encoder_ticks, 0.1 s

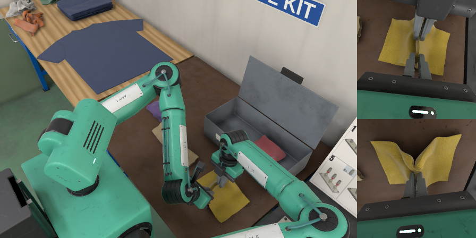R joints 105 32 -107 113 -71 79 -106, 471 -101 68, -18 0 -98, 2 -100 0, 4. L joints 108 -7 -107 123 62 -93 134, 410 -102 71, 67 1 -74, 1 -100 1, 9. Torso joints 510. Base. Camera -7 -480 1012, 43 55 -71, 78 -63 -2
3246,2415,825,3332,1236,2949,843,4,3273,1966,828,3444,2757,996,3572,9,510,0,0,2048

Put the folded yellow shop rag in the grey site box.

3247,2415,827,3331,1238,2951,843,6,3275,1967,831,3445,2758,994,3570,6,510,0,0,2048
